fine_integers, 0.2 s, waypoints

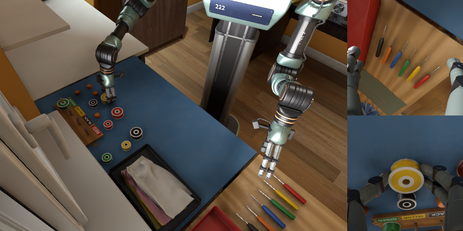R 386 -478 21, 14 -10 -99, 59 81 0, 43, tips 0 -30 145, 12 29 146, -12 31 146. L 534 235 165, 40 0 -92, -92 0 -40, 126, tips 0 75 145, 12 -74 147, -12 -74 147. Base. Camera 1006 56 837, -61 -19 -77, -36 93 5
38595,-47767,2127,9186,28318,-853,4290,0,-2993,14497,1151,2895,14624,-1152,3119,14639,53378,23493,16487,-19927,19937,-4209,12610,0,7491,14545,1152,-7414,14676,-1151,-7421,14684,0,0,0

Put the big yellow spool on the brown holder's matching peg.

38639,-47746,2396,9184,28316,-852,2790,0,-1407,14091,1151,1659,14347,-1151,1732,14344,53374,23486,16491,-19931,19937,-4223,12610,0,7516,14547,1151,-7337,14600,-1152,-7369,14666,2,11,-1
